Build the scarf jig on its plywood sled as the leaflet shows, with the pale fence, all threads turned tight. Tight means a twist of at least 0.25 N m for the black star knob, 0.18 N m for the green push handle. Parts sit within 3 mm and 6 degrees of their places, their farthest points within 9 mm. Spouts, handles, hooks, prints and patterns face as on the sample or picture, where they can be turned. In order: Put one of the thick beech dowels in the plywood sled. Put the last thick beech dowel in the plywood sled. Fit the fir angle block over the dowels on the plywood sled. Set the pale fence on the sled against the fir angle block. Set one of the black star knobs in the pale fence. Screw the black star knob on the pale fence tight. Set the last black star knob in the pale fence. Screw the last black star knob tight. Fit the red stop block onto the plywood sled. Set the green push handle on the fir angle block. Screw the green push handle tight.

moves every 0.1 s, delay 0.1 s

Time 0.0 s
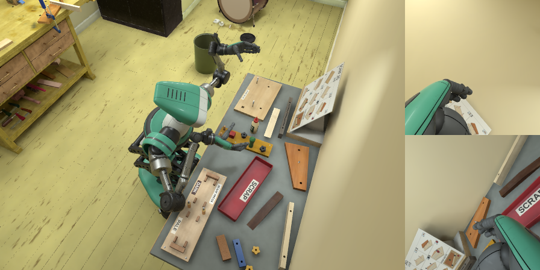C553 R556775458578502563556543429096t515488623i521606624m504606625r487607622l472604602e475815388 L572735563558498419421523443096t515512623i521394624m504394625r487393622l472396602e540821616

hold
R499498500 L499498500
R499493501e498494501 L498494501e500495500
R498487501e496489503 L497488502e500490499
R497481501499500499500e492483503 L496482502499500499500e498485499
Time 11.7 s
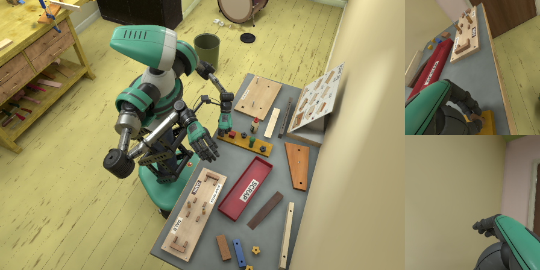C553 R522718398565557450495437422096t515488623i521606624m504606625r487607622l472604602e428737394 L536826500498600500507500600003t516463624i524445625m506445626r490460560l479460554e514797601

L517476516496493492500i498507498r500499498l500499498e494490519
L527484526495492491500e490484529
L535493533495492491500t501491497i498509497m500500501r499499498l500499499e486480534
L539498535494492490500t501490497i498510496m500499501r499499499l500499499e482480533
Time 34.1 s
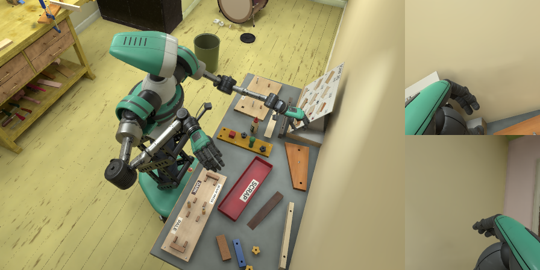C553 R527718384566557451497437422096t515488623i521606624m504606625r487607622l472604602e433737377 L635786474537591481409540513025t515473625i524433625m506433626r490460566l479461560e544781548

B532458510
B526466509
B519476506
B509488503
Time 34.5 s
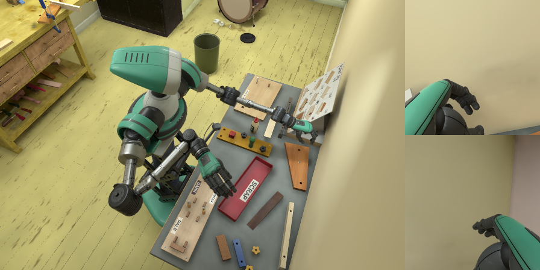C553 R535719364567557453499437422096t515488623i521606624m504606625r487607622l472604602e441737355 L641786457537591482409539511025t515473625i524433625m506433626r490460566l479461560e548781529

hold
hold
hold
hold
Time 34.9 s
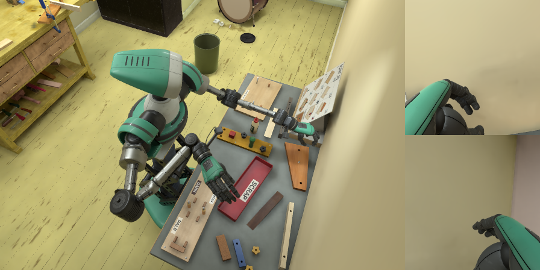C553 R537718360568557454500437422096t515488623i521606624m504606625r487607622l472604602e443737351 L642786454537591482409539510025t515473625i524433625m506433626r490460566l479461560e548781526

hold
hold
hold
hold
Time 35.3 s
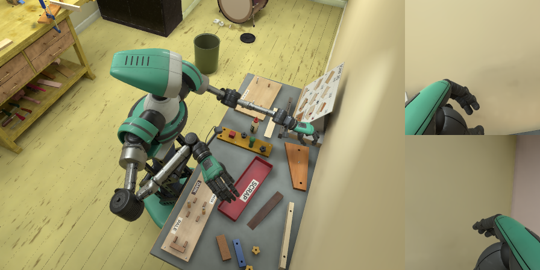C553 R537719360568557454500437422096t515488623i521606624m504606625r487607622l472604602e443737351 L642786454537591482409539510025t515473625i524433625m506433626r490460566l479461560e548781526

hold
hold
Li500499501
Lt500510502i500486501m500494501r500500502
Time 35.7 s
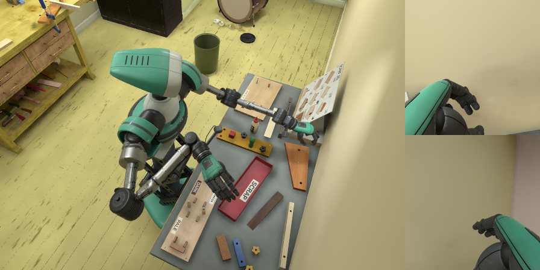C553 R537718360568557454500437422096t515488623i521606624m504606625r487607622l472604602e443737351 L642786454537591482409540510025t515473625i524433625m506433626r490460566l479461560e548781526

Lt498532500i500464496m500478500r499496520l501502507
Lt500551489i499448486m499454492r496469545l498489534
Lt501548483i497455482m498449485r494429541l493451544
Lt500532482i497473486r497417515l490415515
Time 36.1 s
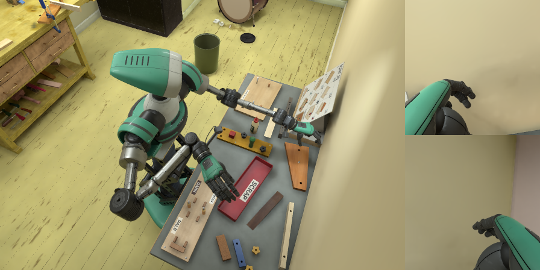C553 R537718360568557454500437422096t515488623i521606624m504606625r487607622l472604602e443737351 L642786454537591482409539510085t514504625i524398622m506409625r489455591l480463573e548781526

Lt501515489i498488492r501442494l490429491
Lt500505494m499491494l497466482
Lt501502498i500499499r502492495l501491490
L500502500500500501500t500495505i500505504m500504504r501503503l504504503
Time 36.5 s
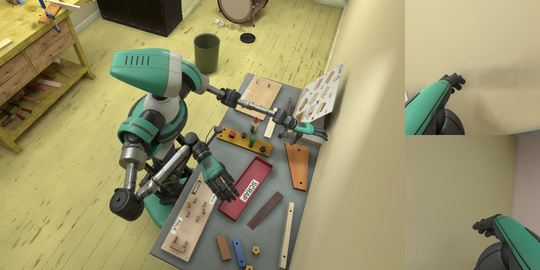C553 R537718360568557454500437422096t515488623i521606624m504606625r487607622l472604602e443737351 L642786454537591482409539510096t515536607i521370607m504373611r487373607l468380589e548781526

L500511500502500503500t500489510i500511509m500512510r500510508l503508508
L500522499503500507500t500488509i500512510m500513510r500512509l501506507
L501534498505500510500t500490506i500510508m500506504r500505504l500501502
L502542497506500513500i500506504m500504502r500504503l500503502
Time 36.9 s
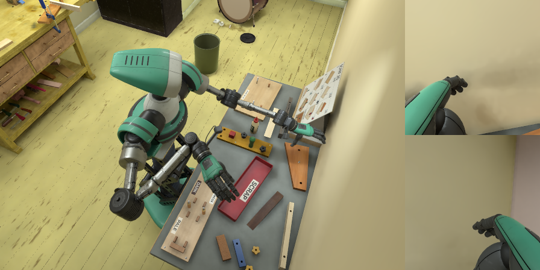C553 R537718360568557454500437422096t515488623i521606624m504606625r487607622l472604602e443737351 L642791454533593484407535511096t515527615i521379615m504381618r487380613l472385594e548781524

L502547497506500514500t500502500i500502501r500503502
L501547498506500514500t500509494i500501500m500501500r500501500l500501501
L501545498506500513500t500502498m500501500r500501501
L501540498506500512500t500497501
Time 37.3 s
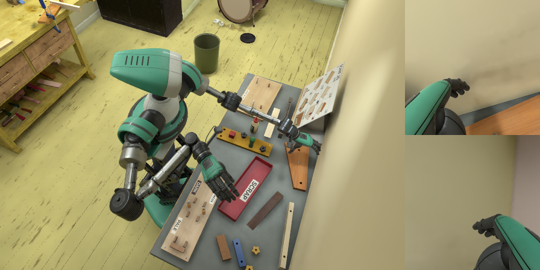C553 R537718360568557454500437422096t515488623i521606624m504606625r487607622l472604602e443737351 L642807453516598492402517513096t515524617i521385619m504384620r488384616l472390598e549779517

L501530498505500509500t500496502m500500501
L500519499503500506500t500496502
L500509500t500496501i500502501m500501500
Lt500501500i500499500m500501500
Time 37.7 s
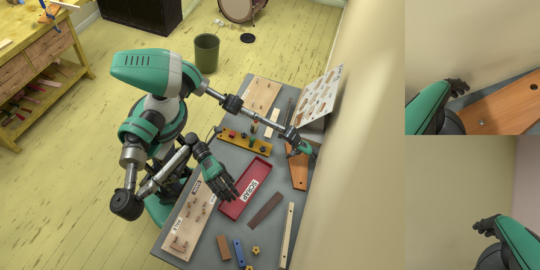C553 R537718360568557454500437422096t515488623i521606624m504606625r487607622l472604602e443737351 L642823453500600500401500513096t515523617i521385619m504384620r488384616l472387596e549774508

Lt501500500i500499500m500499500
Lt500501500i500499500m500499500
L500502500t500499500
L500509500
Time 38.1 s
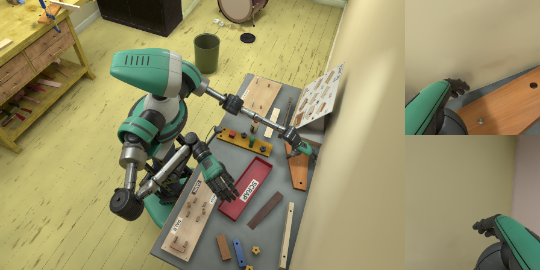C553 R537718360568557454500437422096t515488623i521606624m504606625r487607622l472604602e443737351 L642824453499600500401499513096t515522618i521385619m504384620r488384616l472387596e549774508

L500515500
L500518500
L500518501
L500518501
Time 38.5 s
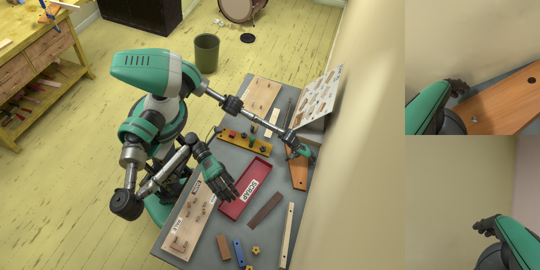C553 R537718360568557454500437422096t515488623i521606624m504606625r487607622l472604602e443737351 L642829453499600500401499513096t515521618i521385619m504385620r488384616l472387596e549774506

L500515500500501499500
hold
L500502500
hold
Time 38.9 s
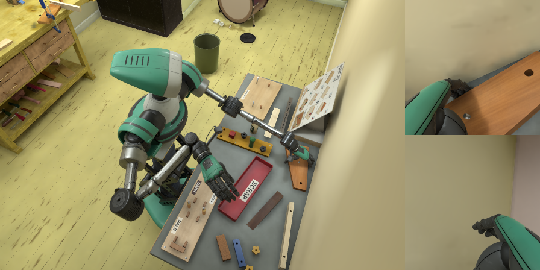C553 R537718360568557454500437422096t515488623i521606624m504606625r487607622l472604602e443737351 L642835453500600500401500514096t515521618i521385619m504385620r488384617l472387596e548775505

hold
Lt500497502i500506503m500504502r500504503l500504503
Lt500492505i500511506m500510505r500510505l500509506
Lt500490506i500513506m500512505r500513504l500509506
Lt500492504i500513503m500511503r500513502l500509506
Lt500501499i500499499m500510501r500503501l501507504
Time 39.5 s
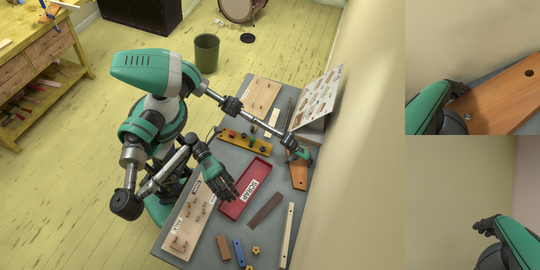C553 R537718360568557454500437422096t515488623i521606624m504606625r487607622l472604602e443737351 L642835453500600500401500514096t515515622i521394624m504393624r488393621l472395602e548775505

Lt500494502i500498499m500501500r500502501l501503502
Lt499481505i500500501m500501500r500503501
Lt499472507i500510504m500503501
Lt499469505i500514504m500508501r500505501
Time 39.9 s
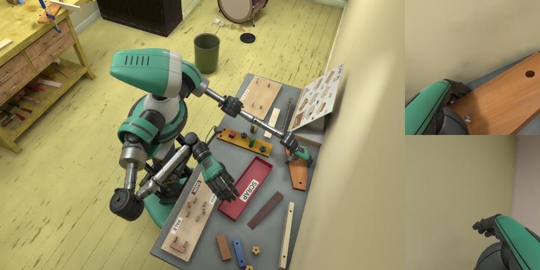C553 R537718360568557454500437422096t515488623i521606624m504606625r487607622l472604602e443737351 L642835453500600500401500514096t516516621i521394624m504397625r488396621l472401605e548775505

Lt499472505r501507502
Lm500510501
hold
Lr501506501
hold
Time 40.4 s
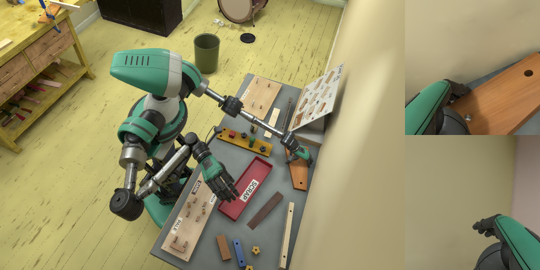C553 R537718360568557454500437422096t515488623i521606624m504606625r487607622l472604602e443737351 L642835453500600499401500514096t516513623i521394624m504396625r487394621l473401605e548775505

hold
L500490500
L500477500t497473505m501510501
L500462500500501500500
L500453500
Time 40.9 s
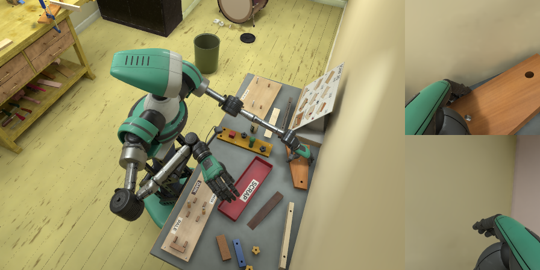C553 R537718360568557454500437422096t515488623i521606624m504606625r487607622l472604602e443737351 L642829453500600500401500514096t515514623i521395624m504396625r488394621l473401605e549775506

L500446500500501500500e508488509
L499444499500502500500e509485507
L499444501e509483505
L498445502500502500500
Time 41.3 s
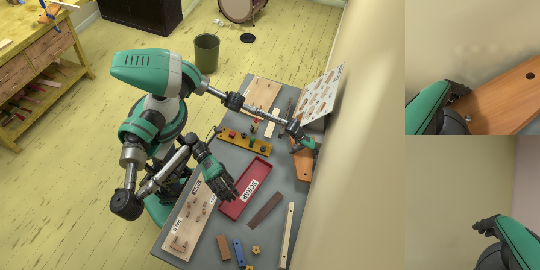C553 R537718360568557454500437422096t515488623i521606624m504606625r487607622l472604602e443737351 L642807453500600500401500517096t514514622i522395625m504396625r488394621l473401605e551771510

L495446508t500472505i498513503m500509501
L489448514500502500500
L482454523
L477461530500502501500
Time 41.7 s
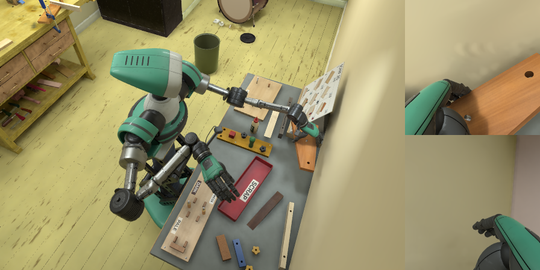C553 R537718360568557454500437422096t515488623i521606624m504606625r487607622l472604602e443737351 L640788456500600500402500518096t515513623i521396625m504396625r488394621l473401605e554766514

L473471537501502501500
L470478540500502501500
L468485542500502501500
L467489544500502501500r500507502
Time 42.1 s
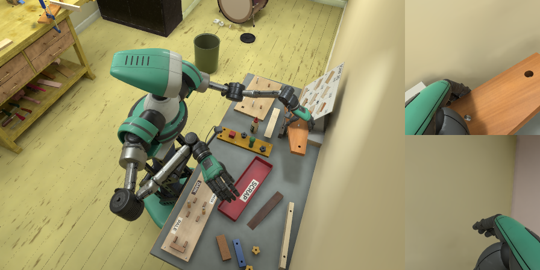C553 R537718360568557454500437422096t515488623i521606624m504606625r487607622l472604602e443737351 L627774472500600499402500521096t515513623i521396625m504396625r488394621l473401605e554770527

L466494545501502501500
L467497545501502501500e484511543
L468498545500502501500e482509544
L470498547
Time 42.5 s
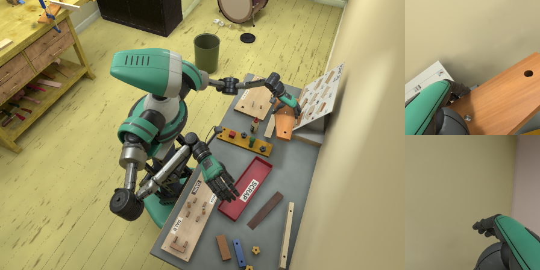C553 R537718360568557454500437422096t515488623i521606624m504606625r487607622l472604602e443737351 L615771488500600500403501524096t515513623i520396625m504396625r487394621l473401605e548776544

L472500549500501501500e475502547
L475499550501502501500e472494551
L479499551501502501500
L483500552500502501500
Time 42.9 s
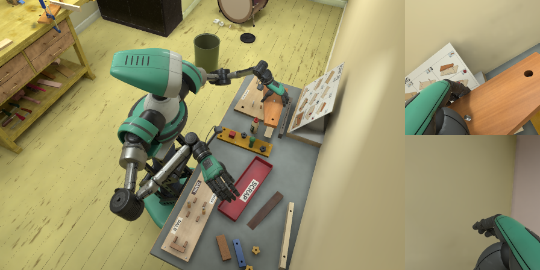C553 R537718360568557454500437422096t515488623i521606624m504606625r487607622l472604602e443737351 L602771511500600500404500526096t515513623i520396625m504396625r487394621l473401605e538777564

L488500554500502501500
L492500555500502501500t498474504i500513503r501506501
L499501556
L504502556500501501500
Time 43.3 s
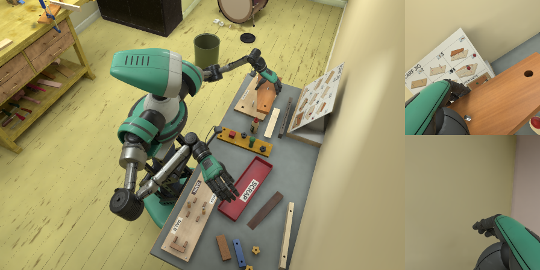C553 R537718360568557454500437422096t515488623i521606624m504606625r487607622l472604602e443737351 L597771533500600499404500529096t515513623i521396625m504396625r487394621l473401605e525780575

L510502555
L514502554501501501500
L517504553501502500500
L518508552
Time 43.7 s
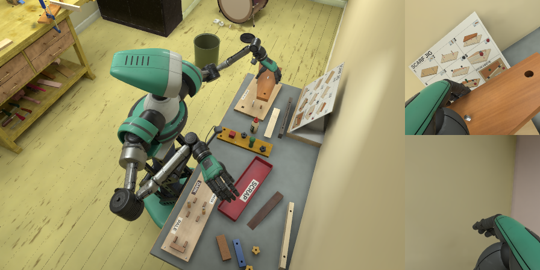C553 R537718360568557454500437422096t515488623i521606624m504606625r487607622l472604602e443737351 L601772556499600499405499531096t515513623i521396625m504396625r487394621l473401605e520781577

L518514550500502500500
L517520546
L514527539501501500500
L511533530501501500500
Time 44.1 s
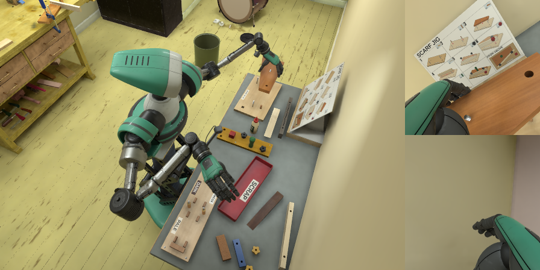C553 R537718360568557454500437422096t515488623i521606624m504606625r487607622l472604602e443737351 L608779576499600498406499534096t515513623i521396625m504396625r487394621l473401605e520778579

L507539520501501499500
L504542512501501499500
L502545505500501500500
L501545501500501500500
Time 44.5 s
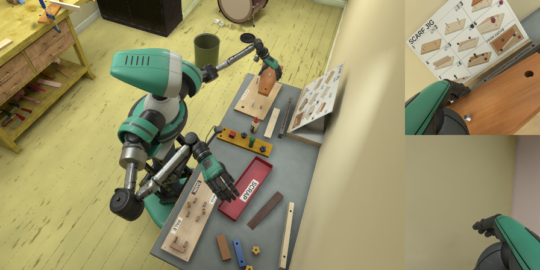C553 R537718360568557454500437422096t515488623i521606624m504606625r487607622l472604602e443737351 L611795583499600499406499535096t515513623i521396625m504396625r487394621l473401605e518782578

L500546500500501500500
L499544500501501500500
L499537500501501500500
L500529499
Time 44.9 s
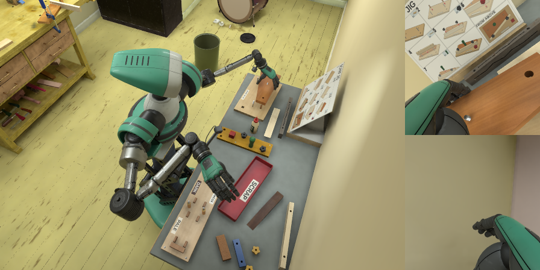C553 R537718360568557454500437422096t515488623i521606624m504606625r487607622l472604602e443737351 L611814583498600499407499537096t515513623i521396625m504396625r487394621l473401605e514789574

L500516499
hold
hold
hold
hold
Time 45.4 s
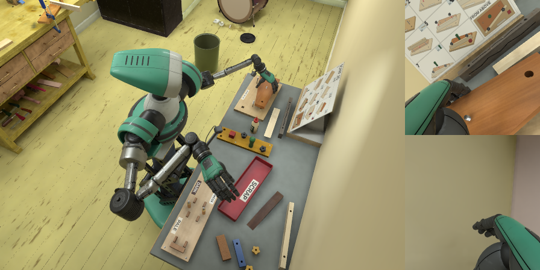C553 R537718360568557454500437422096t515488623i521606624m504606625r487607622l472604602e443737351 L611820583499600500407499537096t515513623i521396625m504396625r487394621l473401605e513791573

hold
L500502500
L501505500499500499500
L500505500i499511503m501510501r501507502
L500503500
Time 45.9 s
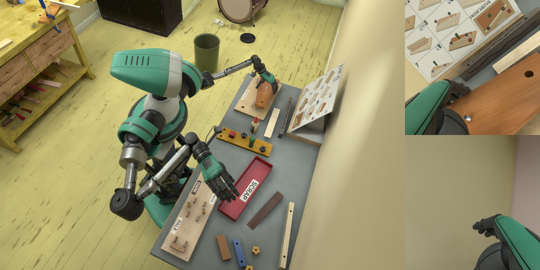C553 R537718360568557454500437422096t515488623i521606624m504606625r487607622l472604602e443737351 L611822583499600499407500537096t515513623i521396625m504396625r487394621l473401605e512792573

L500503500
L500504500
L500505500
L500505500
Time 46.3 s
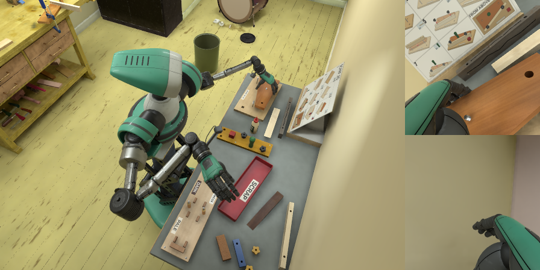C553 R537718360568557454500437422096t515488623i521606624m504606625r487607622l472604602e443737351 L611824583500600499407500537096t515513623i521395624m504396625r487394622l473401605e512792572

hold
hold
hold
L499503500t498469505i499516504m501511501
L499507500t499458503i499522504m501514500r501508502
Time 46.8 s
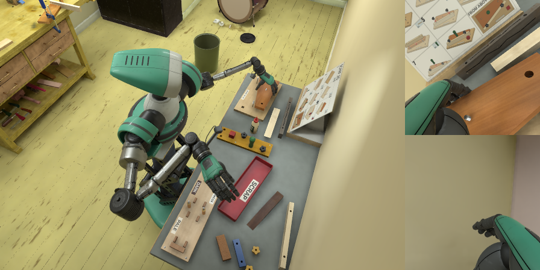C553 R537718360568557454500437422096t515488623i521606624m504606625r487607622l472604602e443737351 L611825583499600499407500537096t515513623i521395624m504396626r487394622l473401605e512793572

L500510500t499456503i499523504m501515501
L500510500t499455503i499523504
L500510500
L500510500m501516501
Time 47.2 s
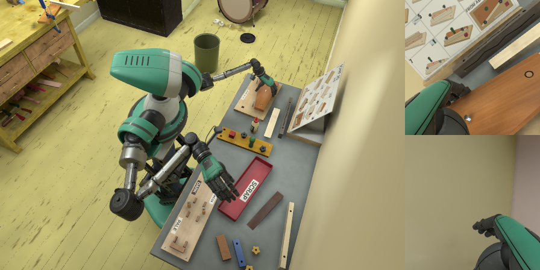C553 R537718360568557454500437422096t515488623i521606624m504606625r487607622l472604602e443737351 L611828583499600499407500537096t515512623i521397625m504396626r487394622l473401605e512793571

L500511500i499522504
L500513500
L500514500
Lt502451502m500514500r500506501
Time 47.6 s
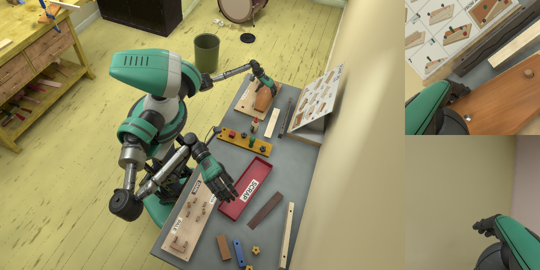C553 R536718360568557454500437422096t515488623i521606624m504606625r487607622l472604602e443737351 L611830583501600499407501537096t514513623i521396625m504396626r488394622l473401605e512794571

hold
hold
L500515500
L500517500
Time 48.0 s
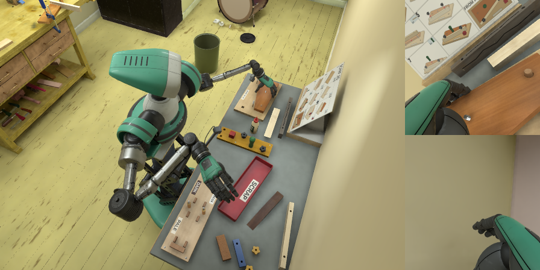C553 R536718360568557454500437422096t515488623i521606624m504606625r487607622l472604602e443737351 L611830583500600499407501537096t515512623i521396625m504396625r487394621l473401605e512794571

L500517500
hold
hold
L500507500t500476504i500512503m500507501r500503501
L500501500500500500500t500501500i500501500m500501500r500501500
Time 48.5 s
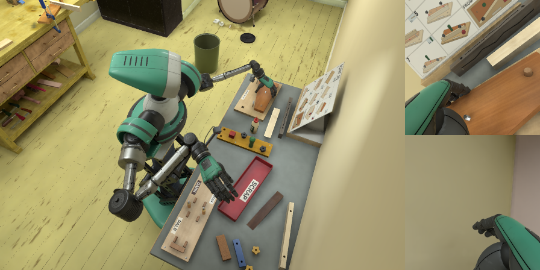C553 R536718360568557454500437422096t515488623i521606624m504606625r487607622l472604602e443737351 L611831583500600500407500537096t515512623i520396625m504396625r487394621l473401605e512794571

L500500500i500499500m500499500r500499500
L500498500t500501500i500499500m500498500r500498500l500498499
L499492500t500499500i500498499m500497500r500497499
L499485500t500500499i500498499m500497499r500497498l500497498
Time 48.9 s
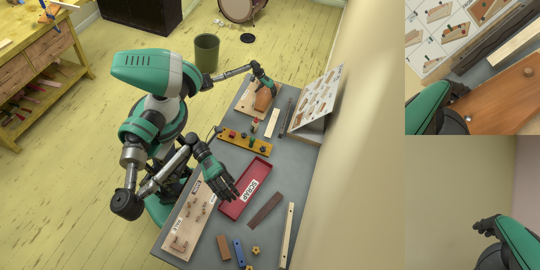C553 R537718360568557454500437422096t515488623i521606624m504606625r487607622l472604602e443737351 L611831583500600500407500537096t515516622i521393624m504394625r487392621l473400605e511794571

L500478498499498498500t500505497i500490495m500493496r500493495l500494496
L503475494498496497500t500508496i500488494m500491495r500491495l500489493
L509480479497493496500t500506497i501491495m500494497r501495497l499489492
L515485464497491496500i501495497r501499500
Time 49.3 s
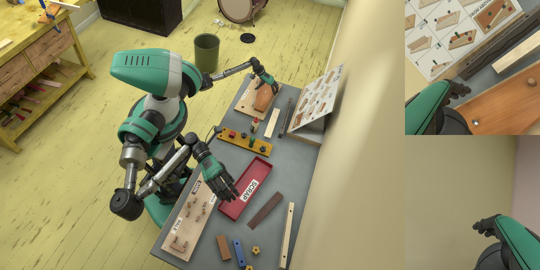C553 R537718360568557454500437422096t515488623i521606624m504606625r487607622l472604602e443737351 L611823582502600498406503534096t515520619i520389622m504387622r487385617l473396602e511793571

L519489455497491496500i501497497
L519491453497491495500i500497497l499496497
L518492453497491495500t500499499i500497497
L515492452497491495500i500496497l499497498
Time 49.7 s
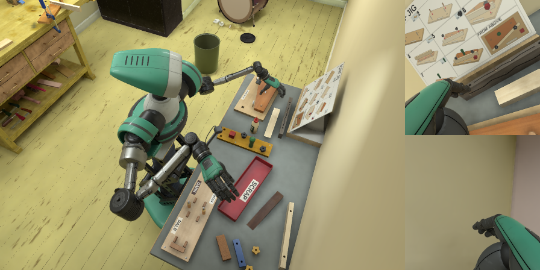C553 R537718360568557453500437422096t515488623i521606624m504606625r487607622l472604602e443737351 L619817565509599495403510522096t515523618i521388622m504385621r488384617l473390598e513797566

L511491451497490495500t500499500i500496497
L507491450497490495500i500496497
L502491450497491494500i500496497
L496491450497491494500i500496497
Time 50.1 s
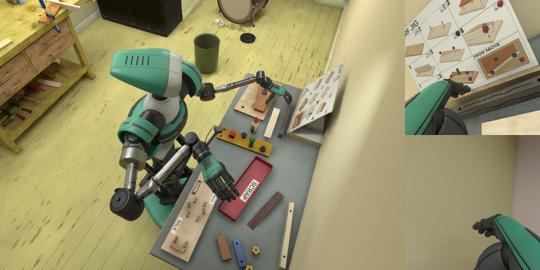C553 R537718360568557453500437422096t515488623i521606624m504606625r487607622l472604602e443737351 L624814545517598493402517507096t515521618i521388622m504385621r488384617l472387596e515802557

L491491450496490495500i501496497
L487492450496490495500i501496497e491514467
L483492451497491495500i501496497
L481492452497492496500i500497497
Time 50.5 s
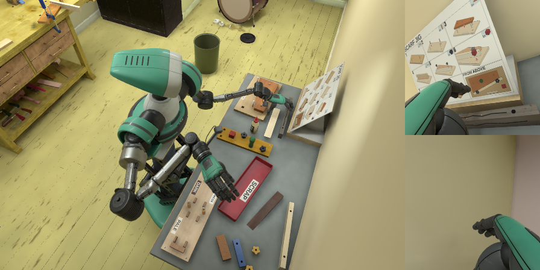C553 R537718360568557453500437422096t515488623i521606624m504606625r487607622l472604602e443737351 L622810523526596491404525492096t515521618i521388622m504385621r488384617l472387596e512808544

L482493455497492496500i500497497
L484493459498492496500i500496497e495504486
L487495468499494497500i500496497e499501495
L491497479499496498500i500496497e499501495
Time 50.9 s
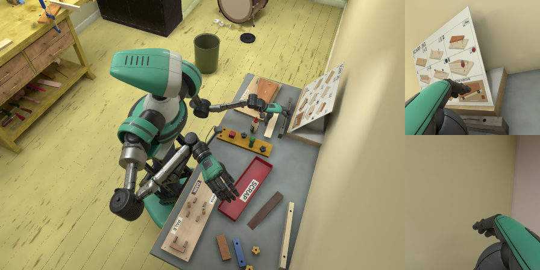C553 R537718360568557454500437422096t515488623i521606624m504606625r487607622l472604602e443737351 L615806504533594491407531479096t515521618i521389622m504385621r488384617l472387596e508811534

L496498489i500496497
Li500496497
Li500496497
L500501501i500496497
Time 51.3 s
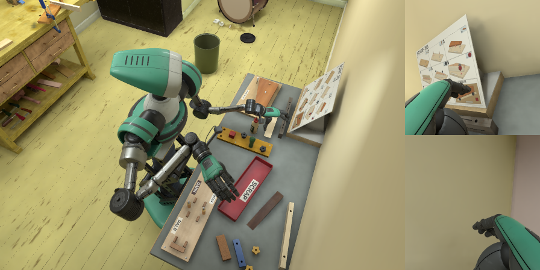C553 R537718360568557454500437422096t515488623i521606624m504606625r487607622l472604602e443737351 L613805498536593491409533476096t515521618i521388622m504385621r488384617l472387596e508811532

Li501496497
Li501496497
Li500496497 B500498497
Li500496497 B499493487
Li500496497 B498485472
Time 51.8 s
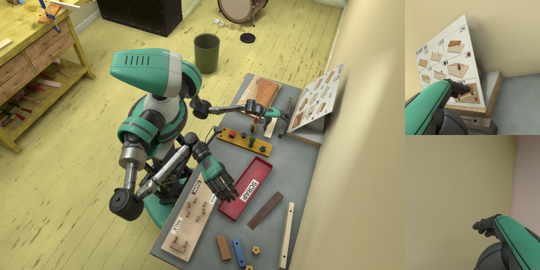C553 R536718360567557453499437422096t515488623i521606624m504606625r487607622l472604602e442737351 L613806497535593491408532476096t515521618i521388622m504385621r488384617l472387596e508811532

L498498498500500500500i500497497 B496477457
Li500497497 B494471445
Li500496497 B493466435
Li501496497 B492462428
